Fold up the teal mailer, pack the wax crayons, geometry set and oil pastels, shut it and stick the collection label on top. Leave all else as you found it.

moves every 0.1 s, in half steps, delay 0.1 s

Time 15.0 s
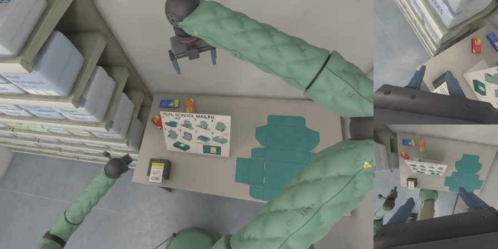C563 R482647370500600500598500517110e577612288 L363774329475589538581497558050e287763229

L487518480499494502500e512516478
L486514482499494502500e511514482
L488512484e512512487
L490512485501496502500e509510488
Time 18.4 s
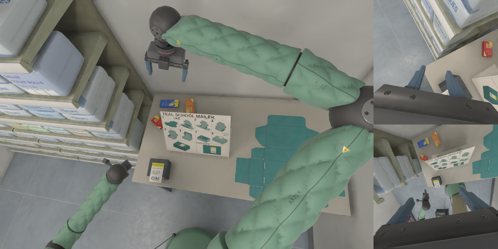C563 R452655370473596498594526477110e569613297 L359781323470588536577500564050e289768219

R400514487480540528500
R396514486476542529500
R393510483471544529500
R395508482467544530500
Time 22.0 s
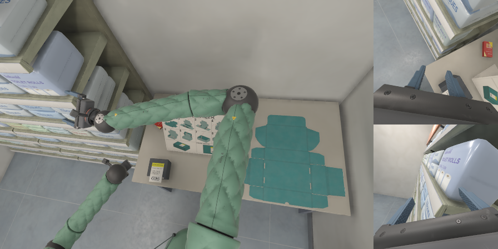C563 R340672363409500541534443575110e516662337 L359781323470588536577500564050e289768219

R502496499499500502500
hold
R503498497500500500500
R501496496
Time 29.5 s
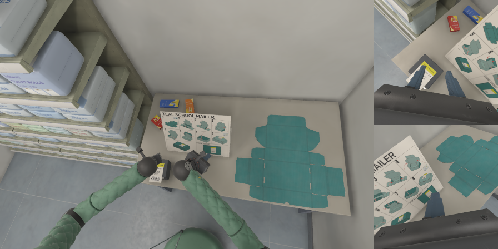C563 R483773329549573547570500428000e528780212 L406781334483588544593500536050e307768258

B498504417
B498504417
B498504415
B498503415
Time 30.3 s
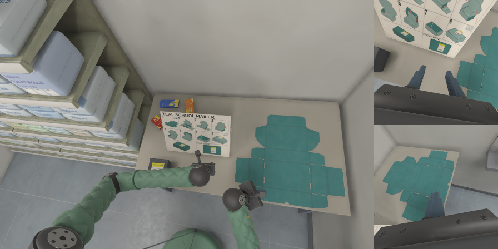C563 R543773281565573519528500404000e527780156 L477781321505588547599500488050e354768300

B498503430
B499503437
B499503443
B499502452
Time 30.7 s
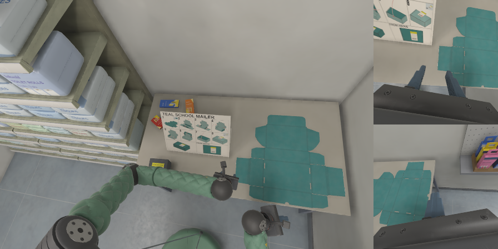C563 R559773253568573505508500400000e519780134 L503781306515588545595500469050e378768310

B499501459
B499501466
B499501475
B499501484
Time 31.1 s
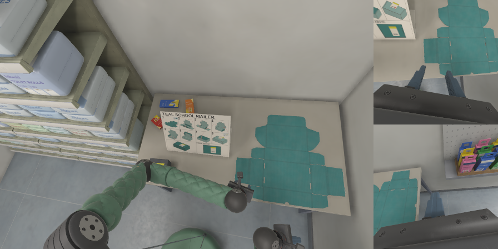C563 R567773234568573497496500400000e512780121 L518781294520588543590500457050e394768314

B500500493
hold
hold
hold
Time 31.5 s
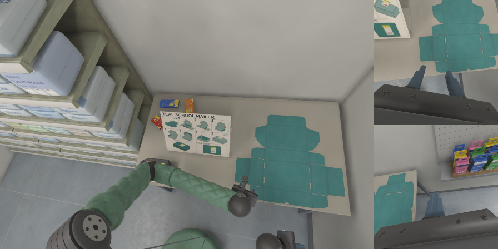C563 R568773230568573495492500400000e510780118 L521781291521588542589500454050e398768314

hold
hold
R514532531507502521500 L542514520493494502500
R532566567514502541500 L587530545488488505500
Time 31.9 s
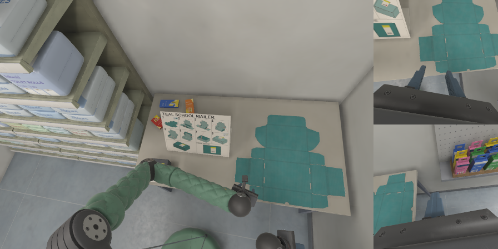C563 R568773230567574495492500400000e510780118 L522781291521588542589500455050e398768314

R539580585516502548500 L609538557486486505500e592502484
R539580585515502550500 L609538557484488504500e593496486
R536574582517502550500 L606536554484488504500e594492484
R533572584517502550500 L606534552484486504500e601488480
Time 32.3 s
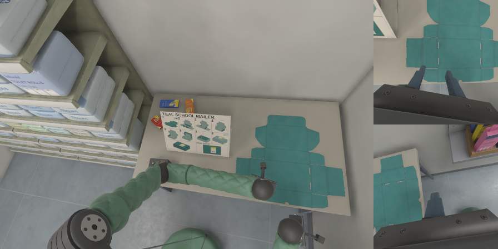C563 R577791248537593502489507401000e507783136 L544790303514593533593499464050e414769311

R532570581518502548500 L602532551487486503500e603482480
R531566577516502546500 L604534551485486502500e609476480
R518538546511502528500 L604534551484488504500
R507510519 L608534552484488504500
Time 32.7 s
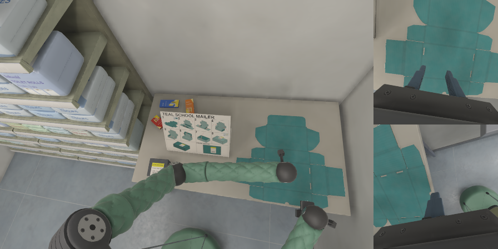C563 R584806265504599512484513402000e507781157 L566798315507597524596499474050e435766307

L606532552487486503500
L597528545487488503500
L563516528
L521502508498498499500
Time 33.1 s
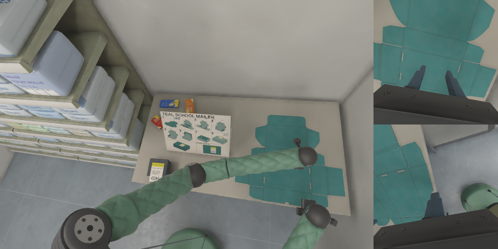C563 R584806266503599514483514402000e508781160 L586805325502599514598500482050e458757302

hold
R496496499
hold
hold
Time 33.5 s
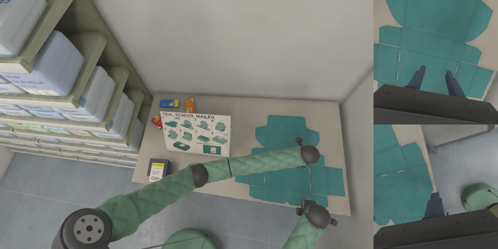C563 R584806266503599514483514402000e508781159 L589806326502599514599500483050e461756302

R501500496 L502498499
R504500495 L503498497
hold
hold
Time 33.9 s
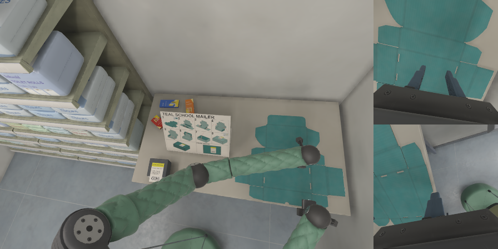C563 R585807265503599514483514402000e508781159 L589806326502599514599500483050e462755302

hold
R498546508489500503500 L498550501489500501500
R498594516480500505500 L495602503481498503500e532490482
R499610520478500504500 L495614503481498503500
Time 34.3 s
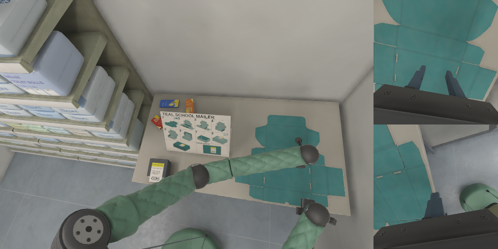C563 R584813266501600509483509402000e508780160 L589813326501600509599500483050e462755301

R500594515482500503500 L497590503487500501500
R498568508 L497564497494500500500
R496548499 L495548496
R495524496 L497524497
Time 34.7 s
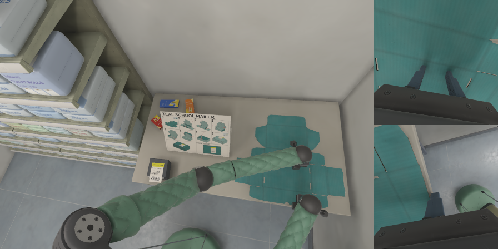C563 R585832269499600498483498401000e510778167 L589832327500600500599500484050e466755297

R499488498 L496502499
R500480500500500500500
hold
hold
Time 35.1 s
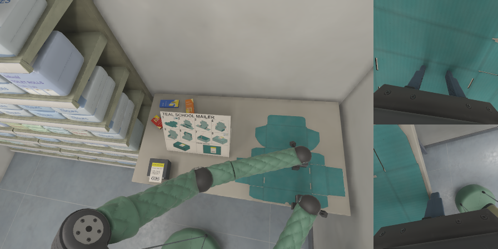C563 R584832269499600498483498401000e509778167 L588832327500600500599500484050e466755297

hold
L498500499
L498506499498500499500
hold
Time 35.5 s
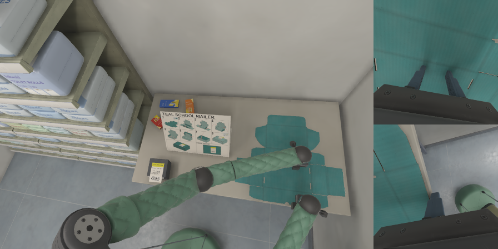C563 R584832269499600498483498401000e509778167 L589832327500600500599500484050e466755297

hold
hold
R498500506 L496508499
R497502510 L496510499
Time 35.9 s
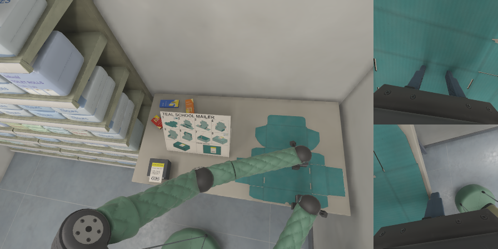C563 R584832269499600498483498401000e510778167 L589832327500600500599500484050e467755297

R500502515501500498500
R502500517
R501494511
R500486506
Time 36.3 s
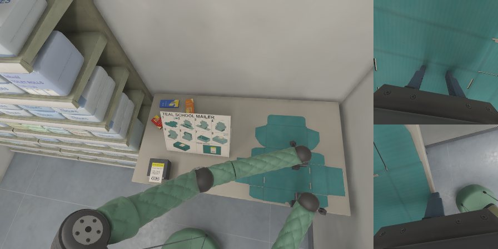C563 R584833272500600498483498401000e510778170 L589832327500600500599500484050e467755297

R500476506
R500468508
R501464513513500497500
R502460517526500495500
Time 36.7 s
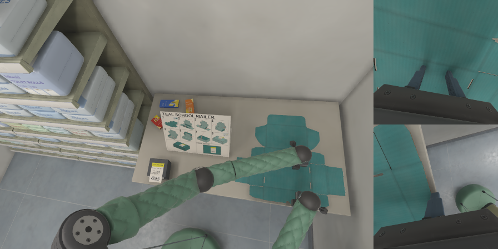C563 R585829273500600498483498401000e510777171 L589832327500600500599500484050e467755297

R500460523539498494500
R502464530550498493500 L496512493
R505468536559500489500
R505474543561500488500
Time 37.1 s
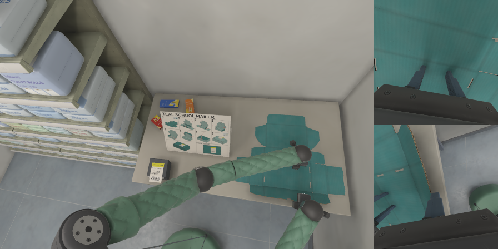C563 R586822277504596527484527405000e505781165 L589832328500600500599500484050e467755297

R506484554561500490500
R509490558556500491500
R509498550543502493500
R507506541529502493500
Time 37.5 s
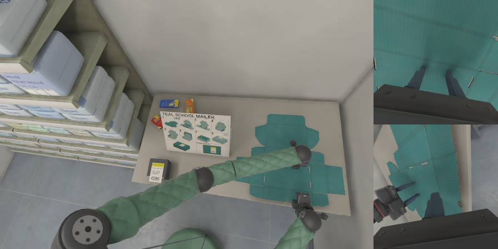C563 R587819289510577563487563424000e495784162 L589832328500600500599500484050e467754297

R506510537516500496500
R506510533
R505510528
R502510523
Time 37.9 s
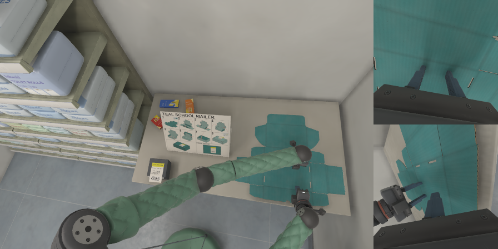C563 R588822296512571570488571430000e494784165 L589832328500600500599500484050e467754297

R502508517
R502504509
hold
hold
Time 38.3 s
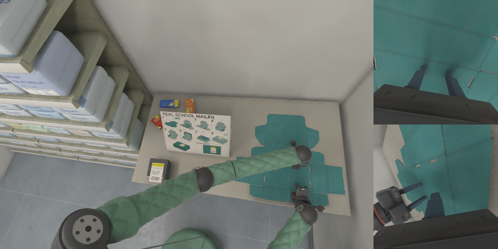C563 R589824300512571570488571430000e495783169 L589832328500600500599500484050e467755297

R499498498
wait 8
R499496498
hold
hold
hold
R489492441476500504500
R480488383452500510500e524504451
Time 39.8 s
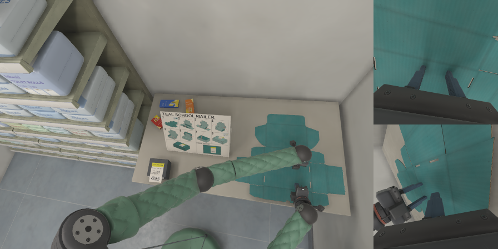C563 R589824299512572569488570429000e495783169 L589832328500600500599500484050e467755297

R479494364437500512500
R483508379437498512500
R488534422457498507500
R494552467481500503500
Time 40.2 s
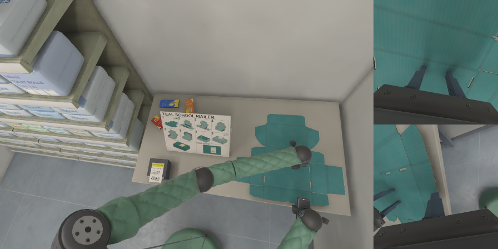C563 R585825273506594534485534407000e500784159 L589832328500600500599500484050e467754297

R498540506
R503510528
R502488523509500498500
R501480513519500497500
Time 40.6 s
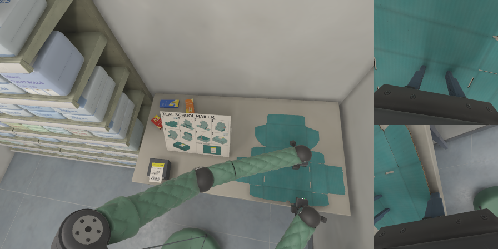C563 R585831275505595529485530406000e501783160 L589832328500600500599500484050e467754297

R501468521536500495500
R503458534548500492500
R506456547555500490500
R507460558555500490500
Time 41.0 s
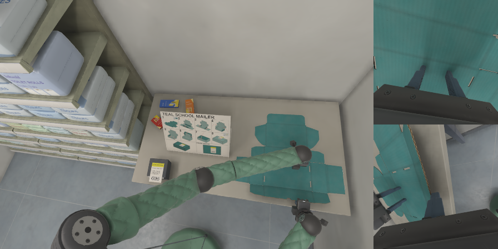C563 R586826278508587550486550415000e496785157 L589832328500600500599500484050e468754297

R506474555535500493500
R506488547
R506494545
R504498545
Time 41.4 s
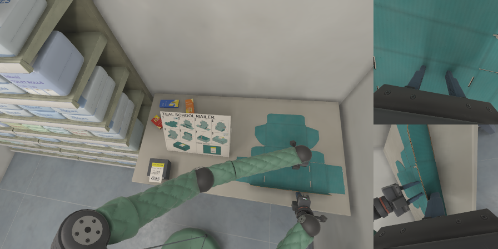C563 R588820289511571569489570430000e493785159 L589832328500600500599500484050e468754297

R504504545
R503508540
R502514532
R501516525
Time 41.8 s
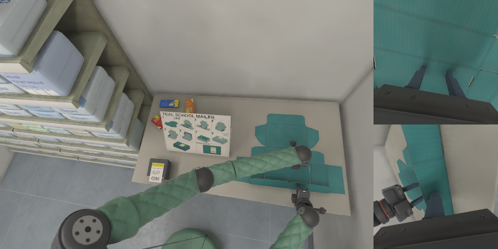C563 R589821297512571570489571430000e495783166 L589832328500600500599500484050e468754297

R499514518
R499510510
R497506503
hold
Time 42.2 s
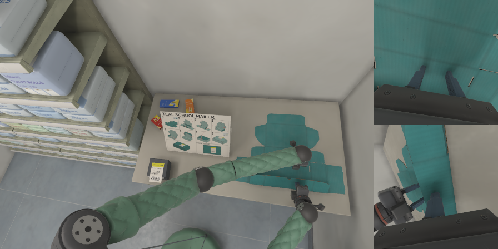C563 R589823301512571570489571430000e496782170 L589832328500600500599500484050e468754297

hold
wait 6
R495494482500500500534
R491488464
R488488451
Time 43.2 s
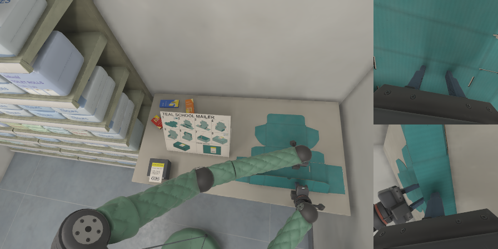C563 R589823300512570570489571431000e496783169 L589832328500600500599500484050e467754297

R491490450
R493498450
R498504448496500501500 L493502494
R520480435474502503500 L489460501500498500500
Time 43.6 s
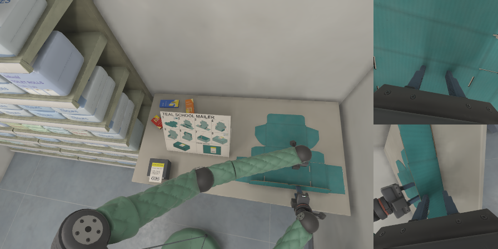C563 R587821290512570570489571430034e492785161 L589832328500600500599500484050e467754297

R547450428451504503500 L482414505500492500500
R586440451446512492500 L452398499505472495500
R612456485454520479500e604454553 L417418484510450494500
R619480512464524472500e594450565 L390442476512436493500
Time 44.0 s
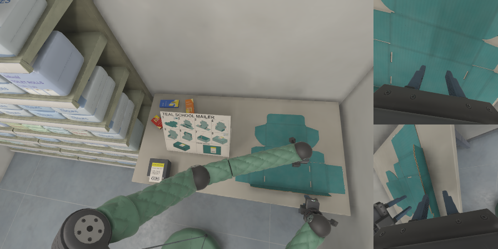C563 R597815278515586549486551415034e502783159 L585819328501600502600499492050e460758300

R612500522472520472500 L387448473512432493500
R580534526484512481500 L391458468514432494500
R548556521 L400466462516432494500e432546454
R522544510 L416478452518430497500e451540445
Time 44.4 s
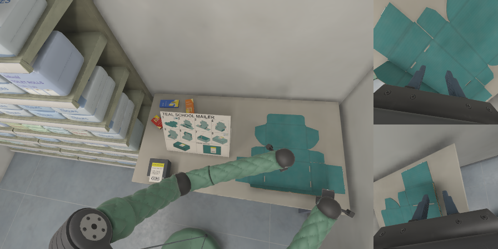C563 R619816282535589528482536409034e517774170 L562808322504599512592492538050e437773294

R508516502 L427488443519430499500
L443498435522434502500
L449506428524432502500
L454512425524432502500
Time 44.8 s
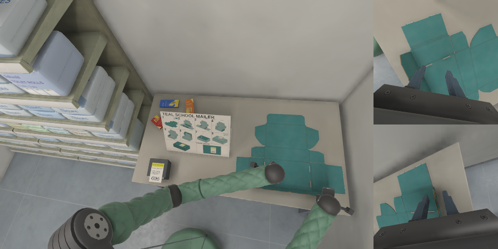C563 R622822284536589528482536408034e518773173 L548805314498597524568484572050e427781280

L455516430524434502500e516522380
L458528443522442504500e520518360
L458544455518450503500e519512356
L462562486512468501500e513504383
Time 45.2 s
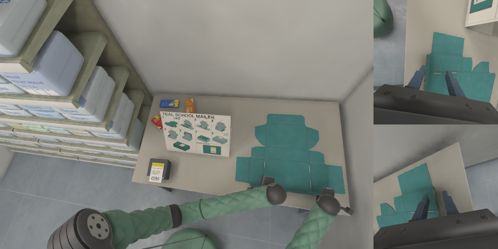C563 R622822284536589528482536408034e518773173 L538809298481591536524469592050e427786255

L470568512506488502500e502502440
L483546518
hold
hold
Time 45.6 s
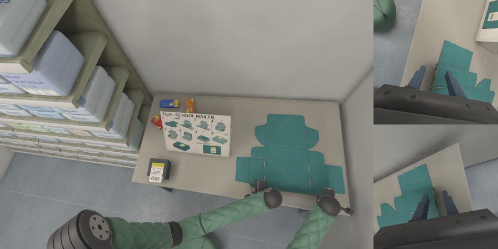C563 R622822284536589528482536409034e518773173 L532821298475589537512465593050e426788239

hold
hold
hold
L496498499
